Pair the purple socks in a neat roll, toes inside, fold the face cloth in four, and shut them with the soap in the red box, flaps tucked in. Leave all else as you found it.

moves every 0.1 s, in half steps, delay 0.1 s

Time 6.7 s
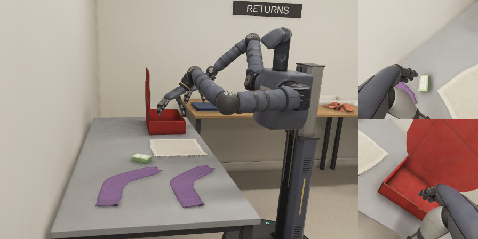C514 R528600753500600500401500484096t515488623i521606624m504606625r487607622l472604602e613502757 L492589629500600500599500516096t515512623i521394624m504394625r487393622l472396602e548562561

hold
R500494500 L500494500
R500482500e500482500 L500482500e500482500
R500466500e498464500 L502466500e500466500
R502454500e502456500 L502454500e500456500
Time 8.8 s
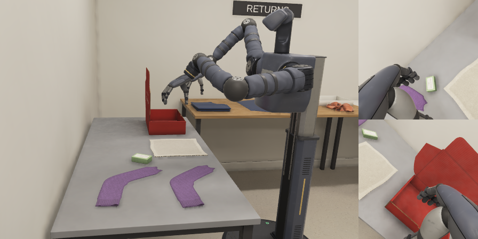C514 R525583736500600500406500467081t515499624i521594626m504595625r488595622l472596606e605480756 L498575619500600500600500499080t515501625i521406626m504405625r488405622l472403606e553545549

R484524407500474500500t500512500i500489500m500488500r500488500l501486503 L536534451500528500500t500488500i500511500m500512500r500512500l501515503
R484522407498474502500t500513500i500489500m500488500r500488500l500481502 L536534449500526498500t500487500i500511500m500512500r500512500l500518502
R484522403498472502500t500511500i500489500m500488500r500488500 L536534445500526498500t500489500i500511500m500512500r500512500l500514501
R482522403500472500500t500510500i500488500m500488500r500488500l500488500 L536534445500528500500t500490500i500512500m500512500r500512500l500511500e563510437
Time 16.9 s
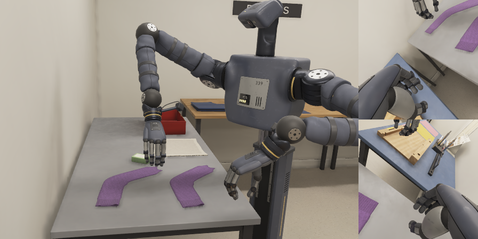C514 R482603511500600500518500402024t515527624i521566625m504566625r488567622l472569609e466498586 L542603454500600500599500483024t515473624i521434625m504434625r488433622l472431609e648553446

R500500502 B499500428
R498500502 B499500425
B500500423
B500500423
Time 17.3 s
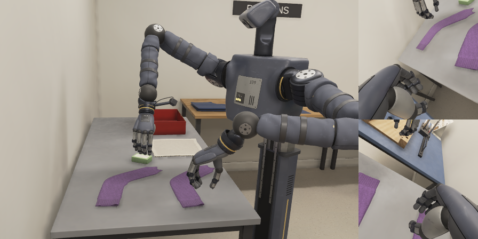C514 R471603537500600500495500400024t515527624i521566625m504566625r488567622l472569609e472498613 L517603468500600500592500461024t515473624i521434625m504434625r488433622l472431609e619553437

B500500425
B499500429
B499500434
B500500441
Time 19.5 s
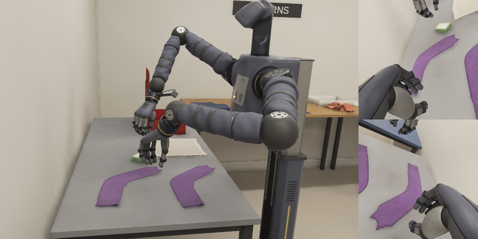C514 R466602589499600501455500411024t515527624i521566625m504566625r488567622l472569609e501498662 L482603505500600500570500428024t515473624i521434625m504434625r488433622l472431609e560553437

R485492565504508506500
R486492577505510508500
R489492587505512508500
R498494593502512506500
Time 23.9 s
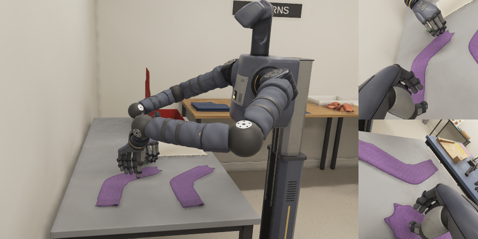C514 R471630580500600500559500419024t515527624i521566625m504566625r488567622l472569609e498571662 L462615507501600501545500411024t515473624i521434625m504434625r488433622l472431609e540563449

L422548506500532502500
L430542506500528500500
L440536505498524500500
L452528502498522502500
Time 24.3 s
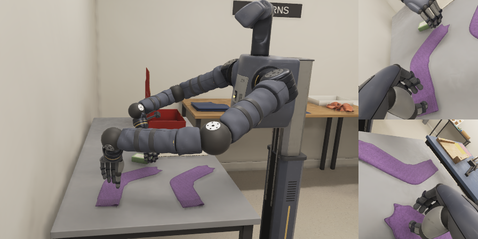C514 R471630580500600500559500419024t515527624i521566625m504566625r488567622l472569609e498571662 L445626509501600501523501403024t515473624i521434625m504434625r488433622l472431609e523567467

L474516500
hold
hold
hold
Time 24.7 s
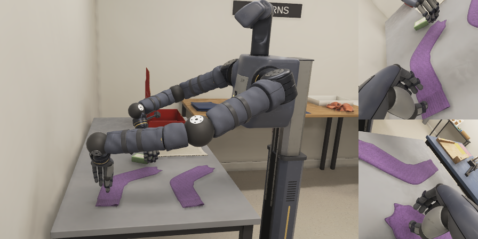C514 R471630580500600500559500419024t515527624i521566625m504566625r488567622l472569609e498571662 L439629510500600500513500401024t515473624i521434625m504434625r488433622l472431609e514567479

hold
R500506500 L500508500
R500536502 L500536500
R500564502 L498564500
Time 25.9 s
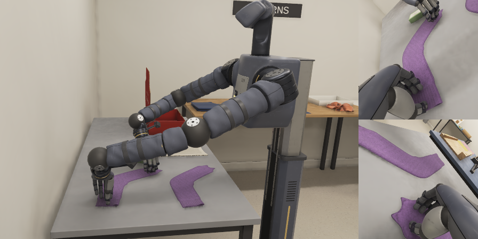C514 R471642580500600500559500419024t515527624i521566625m504566625r488567622l472569609e500576659 L439642510500600500513500401024t515473624i521434625m504434625r488433622l472431609e512571487

Rt500505500i500496500m500496500r500495500l500495500 Lt500495500i500504500m500504500r500505500l500505500
hold
Rt500505500i500495500m500496500r500494500l500495500 Lt500495500i500504500m500505500r500505500l500505500
Rt501505500i500495500m500496500r500494500l500495500 Lt500495500i500504500m500505500r500505500l500506500
R500506500t501505500i500495500m500496500r500494500l500495500 Lt500495500i500504500m500505500r500505500l500506500
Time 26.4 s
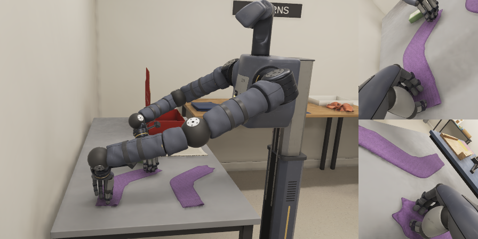C514 R471641580500600500559500419016t514530625i521561625m504562625r488561622l472563609e499576659 L438642510500600500513500401016t515469625i521438625m504439625r488439622l472437609e512571487

Rt501505500i500495500m500496500r500494500l501495500 Lt500495500i500504500m500505500r500505500l500506500
Rt500506500i500495500m500495500r500494500l501495500 Lt500495500i500504500m500505500r500506500l500506500
Rt500506500i500495500m500495500r500494500l500495500 Lt500494500i500504500m500505500r500506500l500506500
Rt500506500i500495500m500495500r500494500l500495500 Lt500494500i500505500m500505500r500506500l500506500
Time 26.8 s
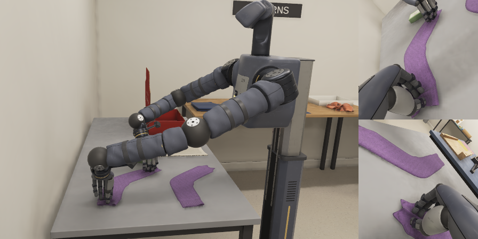C514 R471641580500600500559500419006t515535625i521556626m504556625r487553622l473557609e499576659 L438641510500600500513500401006t514464625i521442625m504444625r488445622l472445610e512571487

Rt500507499i500494499m500495500r500494499l500495500 Lt501493499i500505500m500505500r500506500l501505500
Rt501508499i500494499m500495500l500495500 Lt501492499i500505500m500505500r500505500
Rt501503499i500494499m500495500l500496500 Lt501495499i500506499m500506499
Rt501505499i500495499r500499500 Lt501497499i500507499m500501499
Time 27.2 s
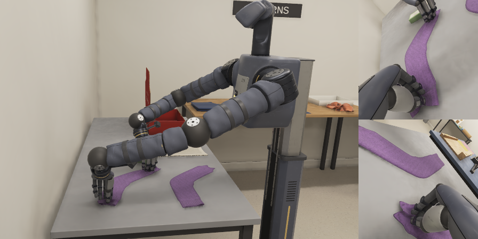C514 R471641580500600500559500419000t514537626i521552626m504552626r487547621l472551609e499576659 L438641510500600500513500401000t514462626i521446626m504448626r487452622l473450610e512571487

Rt501514496i499493498m500496498 Lt501492498i500504499m500503499
Rt502523492i499490496m501495497 Lt502483495i499508497m500504498
Rt503529489i498487494m501494496 Lt503476491i498511495m501507497
Rm501493496 Lt503473489i498513494m501508496
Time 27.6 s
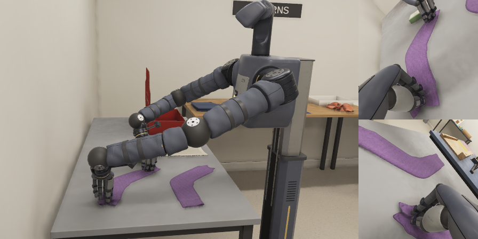C514 R471641580500600500559500419000t514536626i522550625m504551626r487547622l472549609e499576659 L438641510500600500513500401000t515461626i521447626m504449626r488453622l473451610e512571487

hold
Rt504529489i499487495
hold
hold
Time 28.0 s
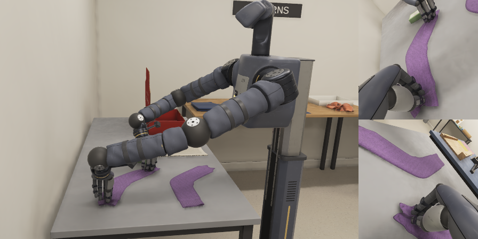C514 R471641580500600500559500419000t514538626i521552626m505551626r487547622l472549609e499576659 L438641510500600500513500401000t514460625i520447626m504449626r488453622l473451610e512571487

hold
Rm500492496
hold
R502496500 L504496498
R506476500 L508476497e517492457
R512454501 L516456499
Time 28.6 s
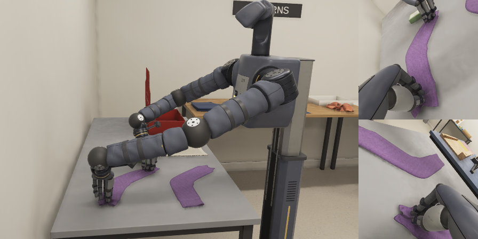C514 R472641581500600500559500419000t513539625i522550625m504552626r487547622l472549609e500576659 L439641510500600500513500401000t514460625i520447626m504449626r488453622l473451610e513571486

R522442502e498472524 L528442500
R522454502 L530454500
R510478501 L516478499
hold
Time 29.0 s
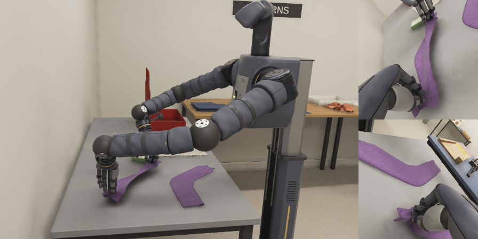C514 R475631581500600500559500419000t513539625i522550625m504552626r487547622l472549609e499572664 L444631510500600500513500401000t514460625i520447626m504449626r488453622l473451610e519568472

hold
hold
hold
hold
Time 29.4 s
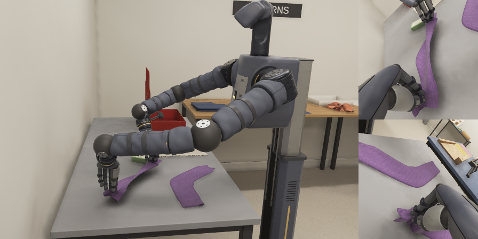C514 R475630581500600500559500419000t513539625i522550625m504552626r487547622l472549609e499572664 L444631510500600500513500401000t514460625i520447626m504449626r488453622l473451610e519568472

hold
R524490502500496500500 L534490501500496500500
R550482504500490500500 L572482500500492500500
R567484505500490500500 L594484498500490500500
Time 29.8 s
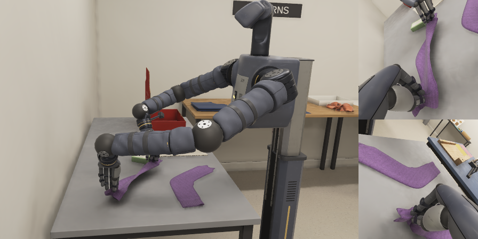C514 R476630581500600500559500420000t513539625i522550625m504552626r487547622l472549609e500571665 L444630510500600500514500401000t514460625i520447626m504449626r488453622l473451610e522568468

R573492504500492500500 L598490500500490500500
R569498506500492500500 L596496502502492500500e577490435
R565498507500494500500 L595498502502494500500
R567498505500494500500 L594502500500494500500
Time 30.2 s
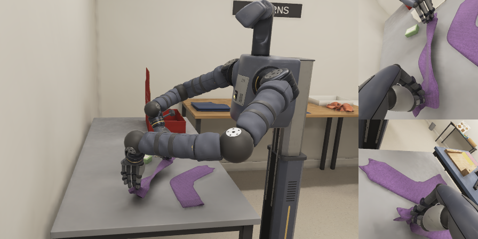C514 R492627582500600500566500425000t513539625i522550625m504552626r487547622l472549609e503571670 L468627510500600500522500402000t514460625i520447626m504449626r488453622l473451610e539568452

R569500504500492498500e511498517 L596506500500492498500
R569506504500492498500 L596508500502492498500
R567510505500492500500 L592512500502494500500
R567514505500492500500 L593514502500494500500
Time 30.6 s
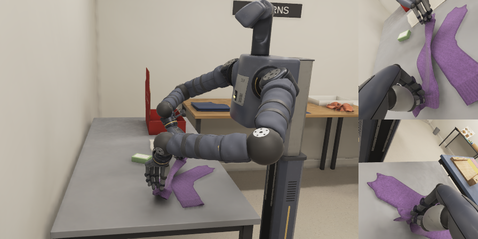C514 R507628583500600500570500428000t513539625i522550625m504552626r487547622l472549609e506571674 L489628510500600500527500404000t514460625i520447626m504449626r488453622l473451610e556565442

R565514505500494500500 L593516502500494498500
R557520505500496500500 L584520501500496498500
R546528504 L572524500500498500500
R536534503500498498500 L556528499
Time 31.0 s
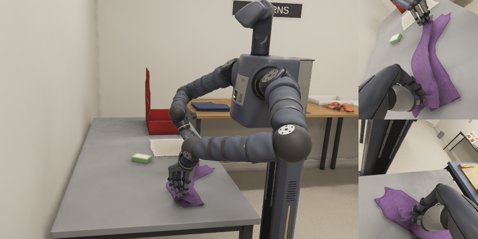C514 R521631584500600500573500432000t513539625i522550625m504552626r487547622l472549609e510574675 L509632510500600500531500405000t514460625i520447626m504449626r488453622l473451610e570560437

R528534502 L538532499
R518532501 L508532499
R510528501 L484528499
R504516502 L482518501
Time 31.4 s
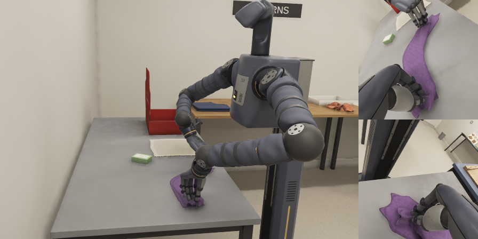C514 R527638584501600500574500432000t513539625i522550625m504552626r487547622l472549609e512578676 L517638510500600500532500405000t514460625i520447626m504449626r488453622l473451610e575560436

hold
R500502500
R500502500
Lt503476490m500507496
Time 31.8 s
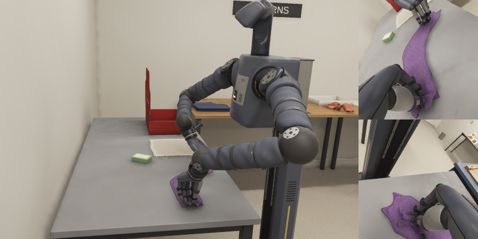C514 R528640584500600500574500432000t513539625i522550625m504552626r487547622l472549609e513579675 L515640510500600500532500405000t514460625i520447626m504449626r488453622l473451610e573562437

Rt504516494i498496498m500499498r499507501l498506501 Lt502486494i501506497m500500498r499493501l498494501
R500500500t503495499i500514502m500512500r499516501l498515501 Lt501506499i501489500m500487500r499481501l497483501
Rt502481499i500522500m500521500r499524500l499522501 Lt501520500i501481500m500482500r499472501l499476500
Rt503478499i499523500m501517499r501517500l502521499 Lt501524500i500481500m500479500r500481500l501482499
Rt501480500i499519498m500512500r502509499 Lt500523500i500486500r501492498l501491499
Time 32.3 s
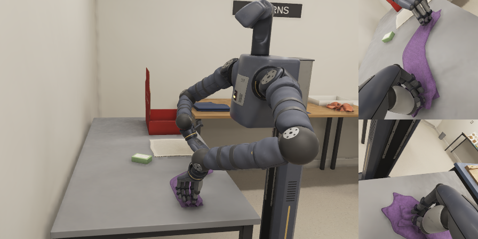C514 R528640584500600500574500432010t515535624i522559628m504562626r486562622l470563610e513579676 L514641510500600500532500405011t515464624i521438626m504439625r486436623l470435611e573562437

Rt500489499i499513497r501506499l502507499 Lt500513499r501496498l501494499
Rt500496500i500508497 Lt500502500i500498500m500497500r501497499
Rt500501500i500501499m500501500l500501500 Lt500497500m500499500
Rt500503501i500497502
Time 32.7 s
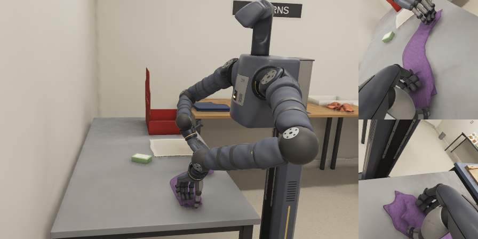C514 R528640584500600500574500432045t515516624i521578624m504574626r488573621l473577609e513579675 L514641510500600500532500405046t515486624i521425626m504425625r487425621l472424609e573562437

Rt500508500i500499502m500498500r500497500l500496500
Rt501515498i500495500m500495499 Lt500499500
Rt501520496i500492499m500493499r500496500l500496500
Rt500512497i500494499r500496500l500497500
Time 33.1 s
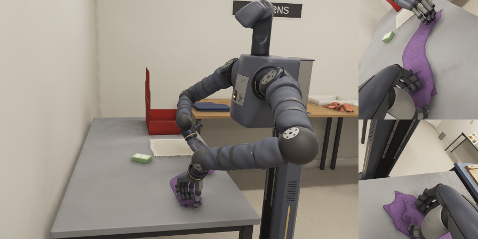C514 R528640584501600500574500432038t515521624i521577625m504573625r487573621l472575609e513579675 L514641510500600500532500405042t515482624i521425626m504425625r488425621l472423609e573562437

Rt500503500m500496500r500496500l500496500 L500498500
R500498500t499497501m500497500r500495500l500495500
Rt499495502i500501501
Rt500496501r500497500l500497500
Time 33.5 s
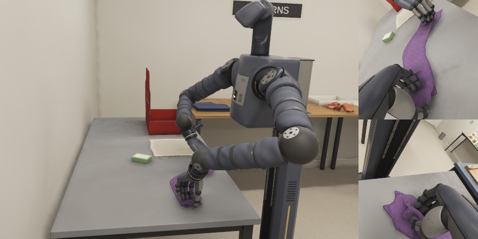C514 R528640584501600500574500432018t516534622i521570624m504566625r487567621l472569609e513579675 L514640510500600500532500405042t515482624i521425626m504425625r488425621l472423609e573562437

R500492502t500496501l500498500 L500492500
R500458504r500498500l500498500 L500456502e501474492
R499426510500502502500m500500501 L501422510500502500500
R482432528500516502500t500489501i501503500m500510501r500510500l500510500 L507432536500512500500
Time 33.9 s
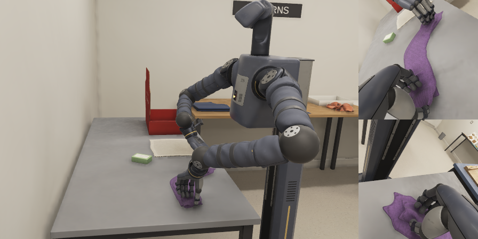C514 R528636585501600500574500432023t515530623i520571625m504565624r488564621l472566609e512577676 L514636510500600500532500405042t515482624i521425626m504425625r488425621l472423609e573559436

R465454541500528500500r500509500 L515462561498524500500
R454468552500534498500r500509500l500509500 L518486579498532500500
R448472556500534498500i500501500r500504500 L519498587498536500500
R446474555500534500500 L521502591498536500500
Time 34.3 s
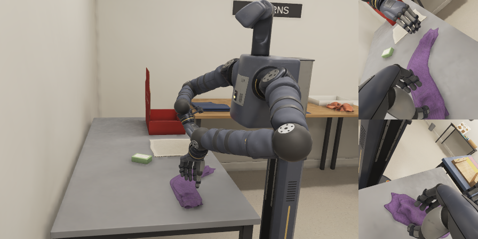C514 R523625591500600500563500422038t515521624i521574625m504573625r487572621l472575609e518567687 L517626519499600499519499402042t515482624i521425626m504425625r488425621l472423609e567561438

R446474555500534500500 L521500591498534500500
R448474556500534500500 L521500589498534500500
R448474556500534500500 L523502588496536500500
R448474554500534500500 L521500589498536500500
